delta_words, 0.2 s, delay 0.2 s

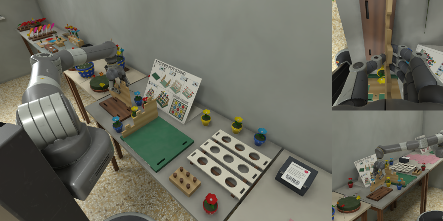R -343 698 1092, 3 100 4, 71 -5 70, 4, tips 0 -15 175, 30 12 177, 0 12 177, -30 12 177. Base. Camera 856, -4 63 78, 100 6 0

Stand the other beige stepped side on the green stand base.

R right 38 up 79 near 41 tipnear 1 ccw 9 close 4t500516492i500492497m500492497r500492497 B500500500
